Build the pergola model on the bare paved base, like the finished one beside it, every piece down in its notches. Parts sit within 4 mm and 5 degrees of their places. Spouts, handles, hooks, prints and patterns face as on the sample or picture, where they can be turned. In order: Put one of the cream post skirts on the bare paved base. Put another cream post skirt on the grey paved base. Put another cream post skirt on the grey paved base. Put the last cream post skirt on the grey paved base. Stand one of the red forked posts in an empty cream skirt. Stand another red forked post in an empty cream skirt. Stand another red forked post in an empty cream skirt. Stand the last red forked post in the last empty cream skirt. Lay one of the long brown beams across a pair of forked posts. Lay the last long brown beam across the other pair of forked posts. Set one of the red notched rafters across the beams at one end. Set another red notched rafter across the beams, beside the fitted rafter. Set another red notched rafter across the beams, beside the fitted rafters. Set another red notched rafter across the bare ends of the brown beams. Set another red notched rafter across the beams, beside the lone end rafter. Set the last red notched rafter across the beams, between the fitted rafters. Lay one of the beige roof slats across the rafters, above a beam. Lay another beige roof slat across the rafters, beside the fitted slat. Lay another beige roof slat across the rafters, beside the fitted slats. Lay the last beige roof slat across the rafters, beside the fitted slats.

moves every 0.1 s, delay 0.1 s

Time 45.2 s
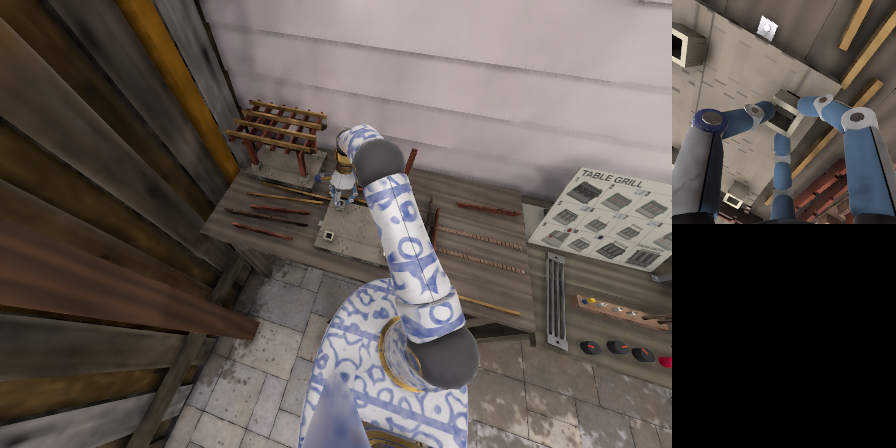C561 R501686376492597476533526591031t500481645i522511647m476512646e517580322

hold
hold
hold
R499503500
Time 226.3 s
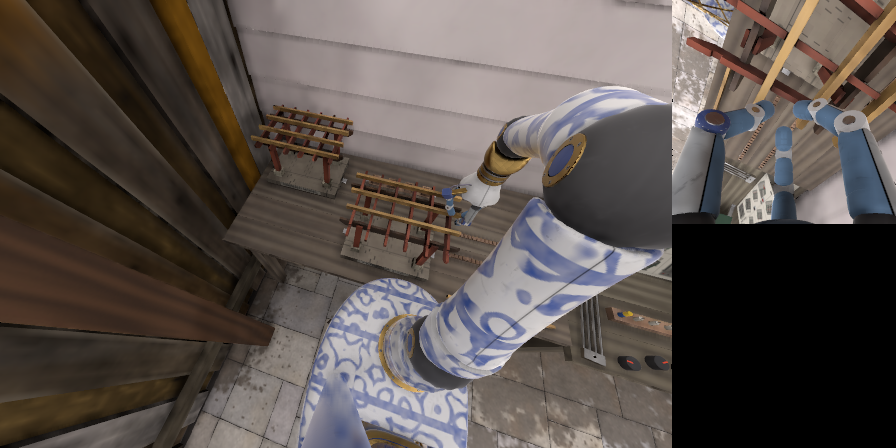C561 R585637329498600492528508596022t500481647i516510647m483509646e551532274

R543504463501500499500
R541504461
R540504460501500499500
R539504460
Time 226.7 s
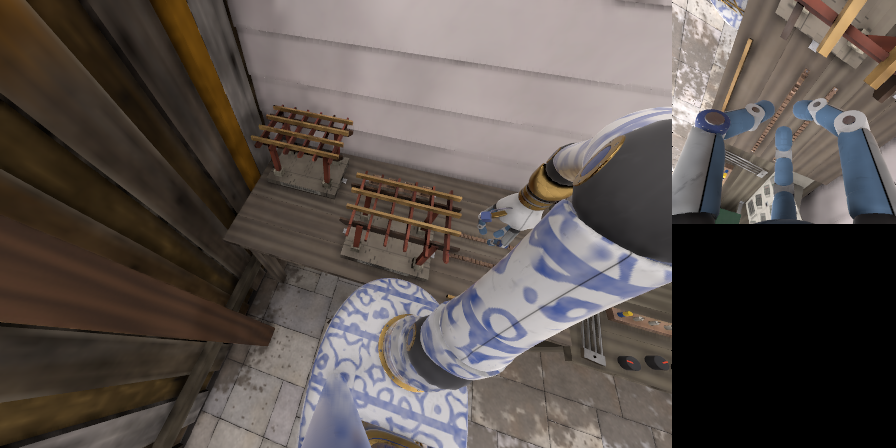C561 R604639315498600494528506596022t500481647i516510647m483509646e556532271

R538504458501500499500
R537505458
R535513460501500499500
R532522463
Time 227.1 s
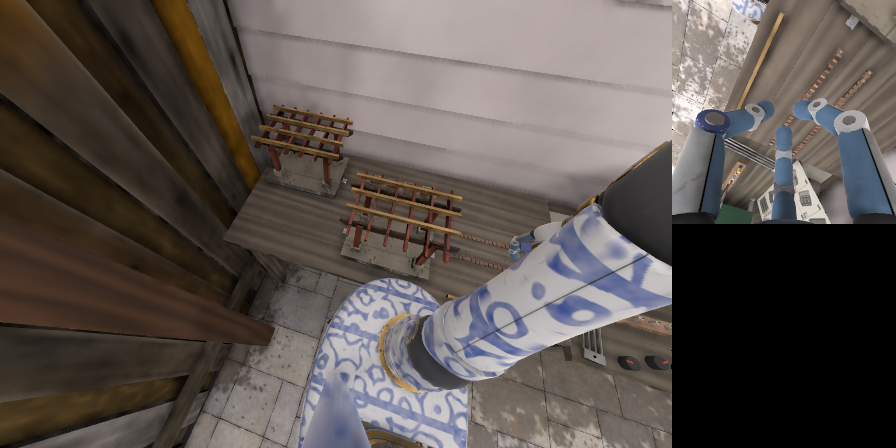C561 R618641300499600496528504596022t500481647i516509647m483509646e562533269

R525535469e527513515
R518545477501500500500e531517518
R513551484
R509554488501500499500
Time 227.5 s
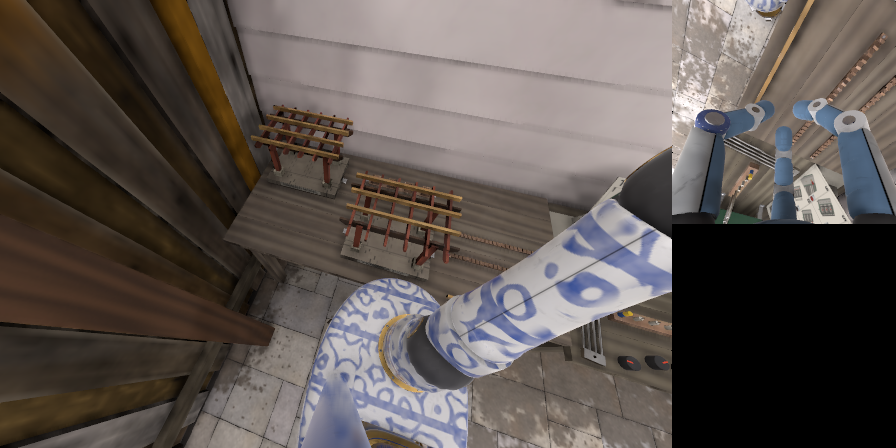C561 R630652286498600497528503596022t500481647i516510647m483509646e573538275

R506555492
R504555495502500499500
R502552498
R501546499
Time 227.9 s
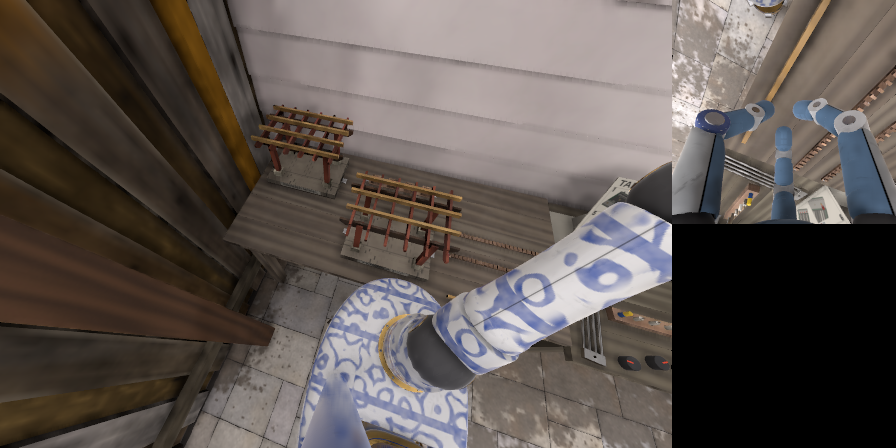C561 R635678281498600499528502596022t500481647i516510647m483509646e589548279

R500534500
R500523500
R500512500
hold
